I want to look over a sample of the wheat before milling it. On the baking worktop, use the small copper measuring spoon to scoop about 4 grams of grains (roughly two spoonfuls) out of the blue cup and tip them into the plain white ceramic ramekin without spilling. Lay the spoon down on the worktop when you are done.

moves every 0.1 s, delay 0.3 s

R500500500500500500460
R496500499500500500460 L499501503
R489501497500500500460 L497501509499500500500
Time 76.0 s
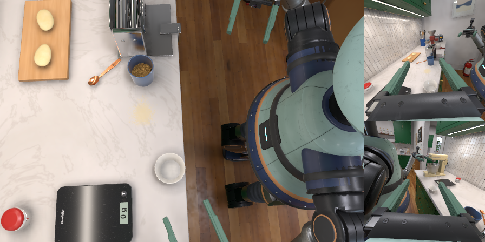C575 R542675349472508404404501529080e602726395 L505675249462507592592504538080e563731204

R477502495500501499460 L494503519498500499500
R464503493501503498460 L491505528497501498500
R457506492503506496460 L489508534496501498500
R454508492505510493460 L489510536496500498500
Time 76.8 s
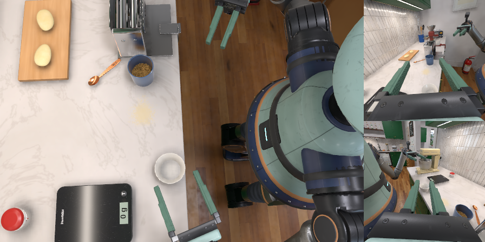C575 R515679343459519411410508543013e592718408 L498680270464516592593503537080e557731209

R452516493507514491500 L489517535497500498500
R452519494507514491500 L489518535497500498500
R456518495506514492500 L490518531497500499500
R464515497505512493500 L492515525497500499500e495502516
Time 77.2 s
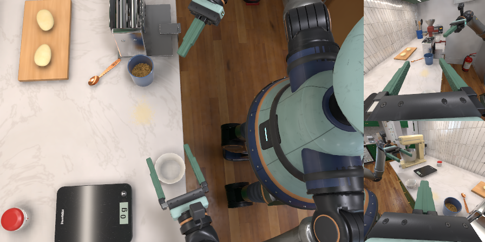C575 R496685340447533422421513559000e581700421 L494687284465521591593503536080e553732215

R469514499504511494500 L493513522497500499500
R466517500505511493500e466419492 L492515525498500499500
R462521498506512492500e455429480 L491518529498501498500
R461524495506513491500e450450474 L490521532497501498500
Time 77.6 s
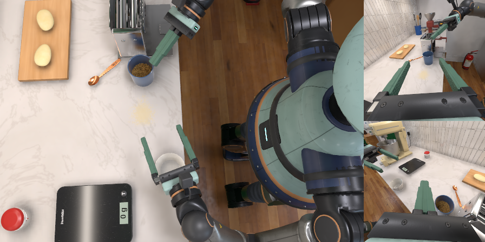C575 R480692339438545435434515573000e568668427 L490693296465525590594503535080e551733222

R462524497506513491500e452472473 L489522532496500499500
R464525501506514491500 L490523533496500499500
R466526503506514491500 L490523532497500498500
R469527503507514491500 L490524531497500498500
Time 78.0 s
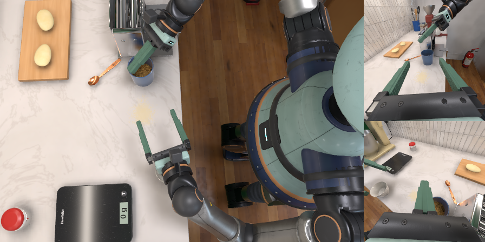C575 R464702338435558452450515585000e548645417 L485702310467530589594502534080e549733229

R472528504507514491500 L490525531496501498500e496499521
R476528507507514491500 L491525530496501498500e493496516
R480528510507514491500 L491526530496500498500e489493507
R485527511507513491500 L491526527496500498500e487491504
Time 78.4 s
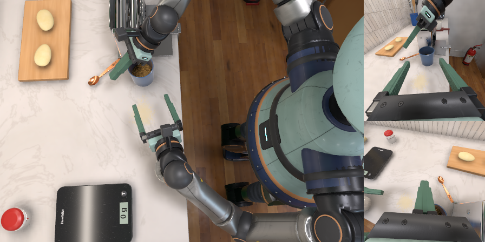C575 R450714340435571472471511595000e532641404 L481713324469536588594501533080e547733238

R489527512506513491500 L492527525495501498500e486490504
R493523511505511493500 L494524521496501498500e488491505
R497516508504507495500 L496517514497500499500e492494504
R499508505503504497500 L498508507e495496502
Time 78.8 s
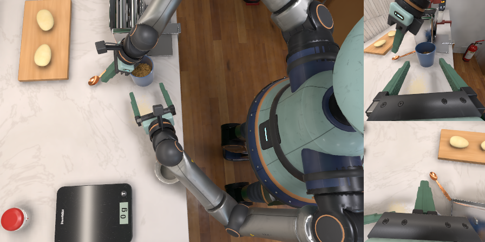C575 R442726344442581492492504600000e521642392 L477724336471543586595501532080e541729241

R500503502 L499503502499500499500
L499501500
L500500500500500500500
hold
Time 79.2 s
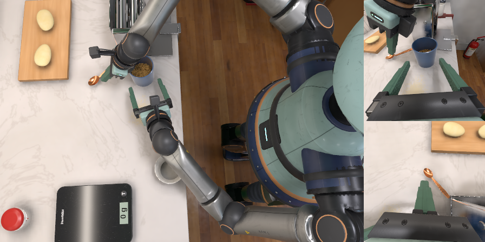C575 R441730347446584500500500600000e518643388 L476729340472546584595500531080e539727242

R501496500
R503490499
R509480499
R517470499500499501500
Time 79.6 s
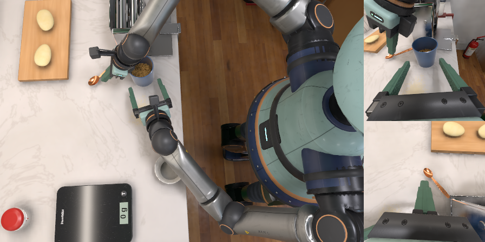C575 R442729347446584500500500600000e518642388 L476729340472546584595500531080e539727242

R524465501499497503500
R530468505499494506500e532489531
R535475510498492508500
R536481513497490511500
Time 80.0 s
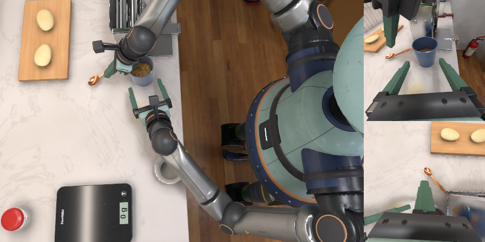C575 R448718347444583498498500600000e525636393 L476729340472546584595500531080e539727242

R537485514497488512500
R537490515497488512500
R531494514498490511500
R522498511499492509500
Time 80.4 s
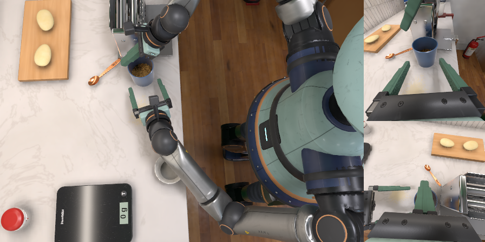C575 R466708352432571484480503598000e545639413 L476729340472546584595500531080e539727241

R515500509499493507500
R514501508499494506500
R514502507498493506500
R513504507497491508500
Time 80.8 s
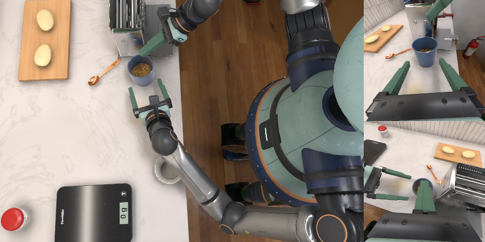C575 R476707357426561473468502595000e565661426 L476729340472546584595500531080e539727242

R511505509498491509500
R507504509499494508500
R503503506499496505500
hold
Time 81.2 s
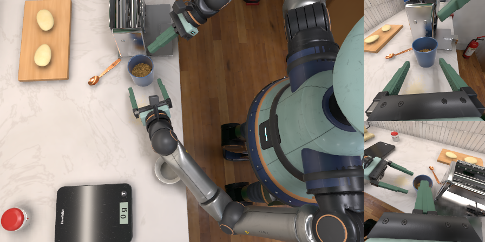C575 R481709359423552463457502590000e582693424 L476729340472546584595500531080e539727242

R500500501500500501500 L500500500
hold
hold
R495499496501502498500
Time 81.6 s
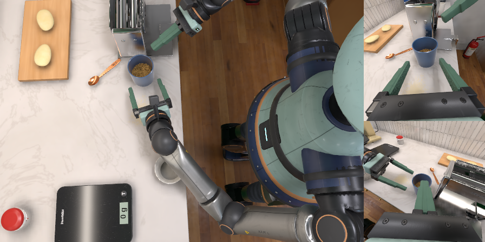C575 R481709361422548460454500589000e587697422 L476729340472546584595500531080e539727242

R490498492501503496500
R487497491501504495500
R487498491501504495500
R487498496501505496500e471443509
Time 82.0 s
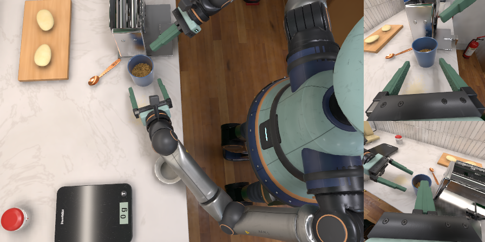C575 R479709359423551462456500590000e582693424 L476729340472546584595500531080e539727241

R487498498501505496500e472428505
R488498492501504496500e469433496
R483498487501504494500e461442487
R474500485501507492500e450448476
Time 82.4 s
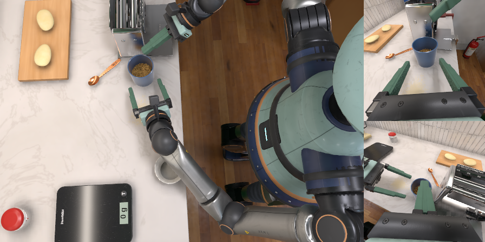C575 R473708357424557469464501593000e569670427 L476729340472546584595500531080e539727242

R466500483502509490500e444450466
R462504483502511488500
R460509485502512487500
R462517489503512487500
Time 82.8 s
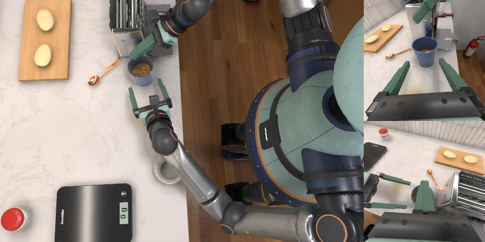C575 R463707351428566478473503596000e548645417 L476729340472546584595500532080e539727242

R466524494503511488500
R474532500502510490500
R481537504502508492500
R488531506502505495500
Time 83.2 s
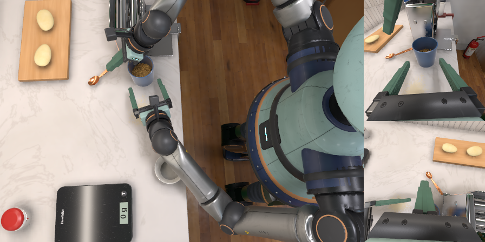C575 R446714346439579493491502600000e527636396 L476729340472546584595500532080e539727242

R493520505
R497510504
hold
hold
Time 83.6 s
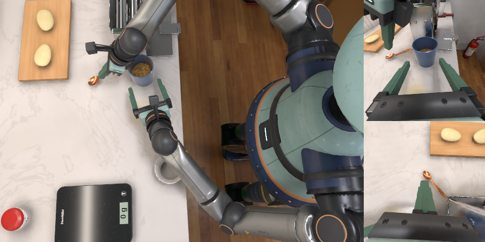C575 R440727348446584500500500600000e519642388 L476729340472546584595500531080e539727241

R501500500
hold
R500499500
R502495499
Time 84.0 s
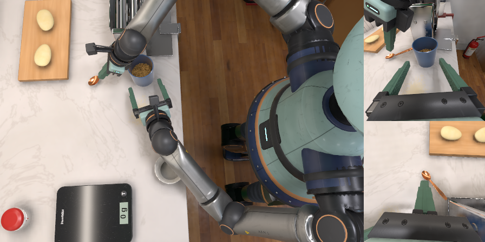C575 R440728348445584500499500600000e519642389 L476729340472546584595500531080e539727241

R506488499500498501500
R514479500500495504500
R521472502500493507500
R527473505499491509500e532493533
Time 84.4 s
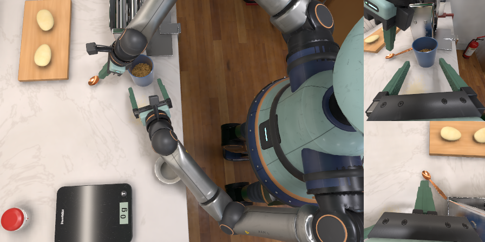C575 R441726348445584499498500600000e520641390 L476729340472546584595500531080e539727242

R530477508499489510500e536502538
R530482510499489510500e539510540
R531485510498488510500e543517540
R530488510497488510500
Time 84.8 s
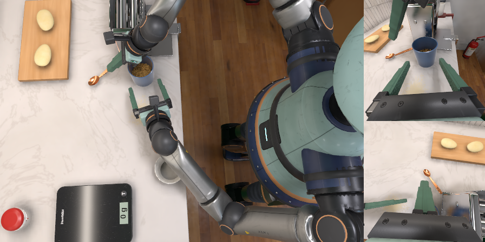C575 R452714350435576490485500599000e533638403 L476729340472546584595500531080e539727241

R530490510497488510500
R525494510497490509500
R520497508497492507500
R519499507497492506500
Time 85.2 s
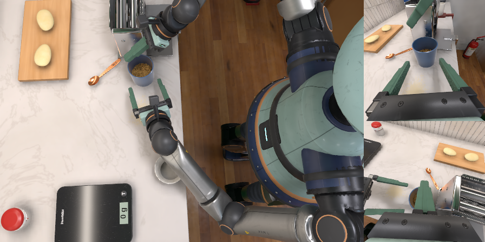C575 R466709354428564475467500594000e553649420 L476729340472546584595500531080e539727241

R518501507497491507500e545579507
R518505508497491507500e544580495
R515509510497493506500e539558489
R509508506498495505500e525532490
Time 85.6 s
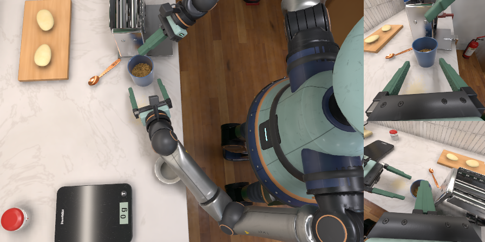C575 R474708357426555462455501589000e572676427 L476729340472546584595500531080e539727241

R504506504499497503500e514513495
R501503502
hold
hold
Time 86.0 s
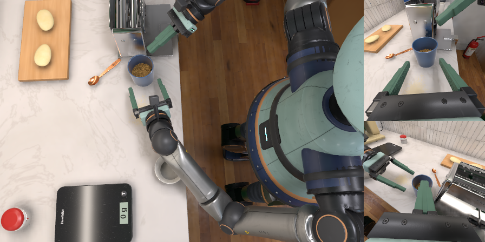C575 R479711359425548454448500585000e584693424 L476729340472546584595500531080e539727241

R495503499500502501500
R490506496499504503500
R485507492498507503500
R481506489499509502500
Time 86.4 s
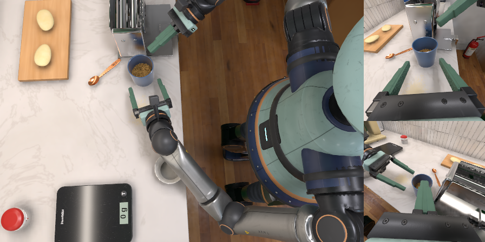C575 R478713359424547455449500586000e584693424 L476729340472546584595500531080e539727242

R479504488500510500500e469514495
R480502489500510498500e466517491
R482500490501509496500
R482500489502509494500
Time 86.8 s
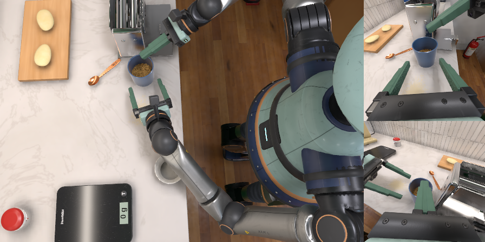C575 R471715355418545464459500591000e574697422 L476729340472546584595500532080e539727242

R478502489503510491500
R474505489503511489500
R473508491503511487500
R473511494502510486500
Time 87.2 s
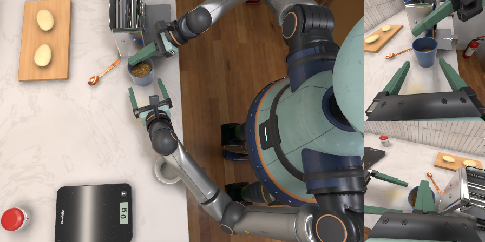C575 R462715350418553477474500596000e556709413 L476729340472546584595500532080e539727242

R472516498502509485500
R472520500501508484500
R473522502501507485500
R475522503501506486500
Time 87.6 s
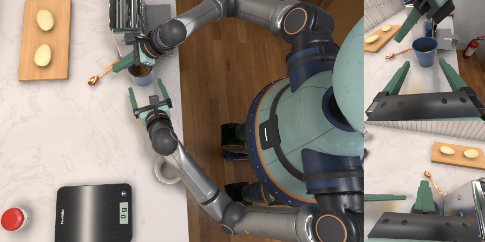C575 R447721348430572493491500600000e536712398 L476729340472546584595500532080e539727242

R482518503500504490500
R489512502500502494500
hold
R499501501500501500500
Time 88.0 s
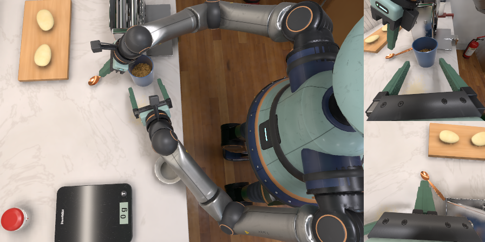C575 R438729349445583499499500600000e525709388 L476729340472546584595500532080e539727242

hold
hold
R493503500
R487507500
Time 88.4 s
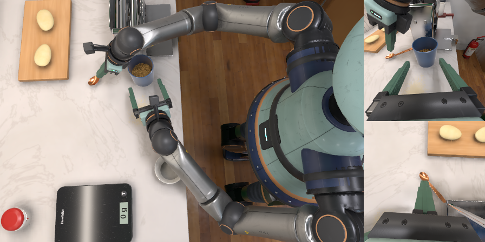C575 R437730349446584500500500600000e524709387 L476729340472546584595500531080e539727242

R483512499
R482516499
R486515499
R492510499
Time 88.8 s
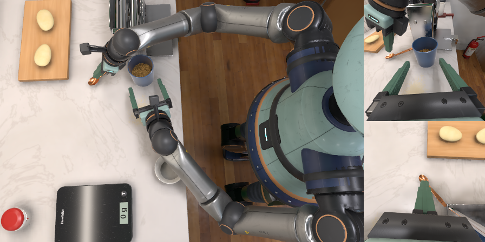C575 R432734349446584500500500600000e523708384 L476729340472546584595500531080e539727242

R497504500
hold
R500501500
hold
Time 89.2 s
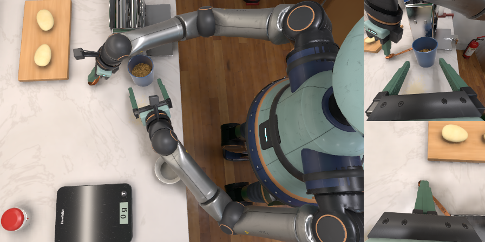C575 R428737348445584500499500600000e522708382 L476729340472546584595500531080e539727242

hold
R500502500
R500505500
R500506500
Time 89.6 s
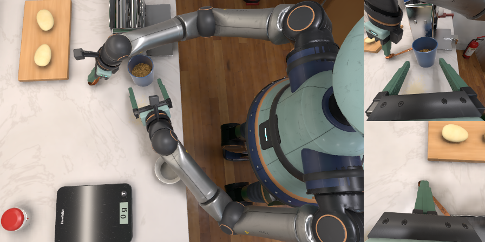C575 R428738348445584500499500600000e522708382 L476729340472546584595500531080e539727242

R500505500
R500500500
hold
hold
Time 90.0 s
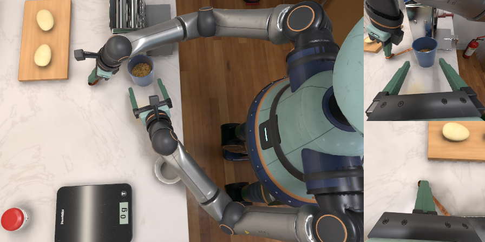C575 R428739348445584500499500600000e522709382 L476729340472546584595500531080e539727242

hold
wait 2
R500501500499500500500
R500502499
R498502497
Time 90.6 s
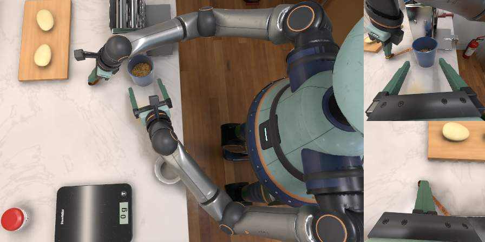C575 R428739348445584500499500600000e522709382 L476729340472546584595500531080e539727242

R495502494
R490502490500500501500
R486502487500500502500
R484502485500500503500e491494487
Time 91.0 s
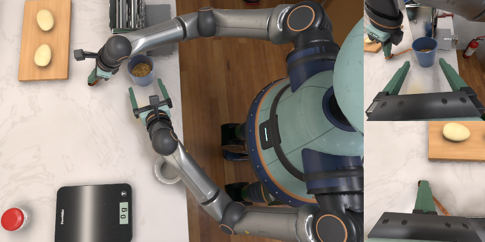C575 R427739347445583499499501600000e521709381 L476729340472546584595500531080e539727242

R483502484500501503500e489490488
R482502484500502503500e489490486
R481503485500502503500e489490484
R481503486500503503500e489489483
